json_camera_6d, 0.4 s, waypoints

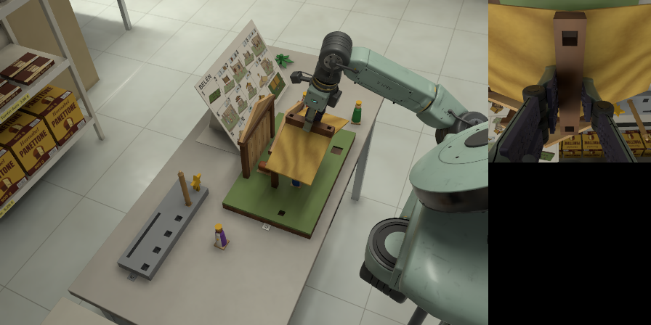R 178 -108 1207, -11 57 81, -50 68 -54, 21. Base. Camera 1142, -7 -67 -74
{"arm": {"position": [0.178, -0.108, 1.207], "rotation": [0.858, 0.469, -0.210, -0.501, 0.675, -0.542], "gripper": 0.021}, "base": [0.000, 0.000, 0.000]}

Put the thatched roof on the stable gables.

{"arm": {"position": [0.128, -0.172, 1.249], "rotation": [0.872, 0.450, -0.192, -0.476, 0.687, -0.550], "gripper": 0.000}, "base": [0.000, 0.000, 0.000]}
